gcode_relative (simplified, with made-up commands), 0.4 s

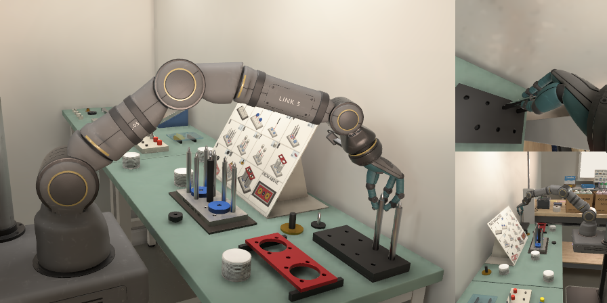R 643 -195 974, 0 0 -100, 92 -38 0, 6, tips 12 27 105, 19 44 106, 5 47 105. Base. Camera -48 -817 1340, 45 85 -29, 89 -46 3

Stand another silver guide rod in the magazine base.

G91 G1 X-4.7 Y4.1 Z34.5 A0.0 B0.0 C-0.5 S0.0
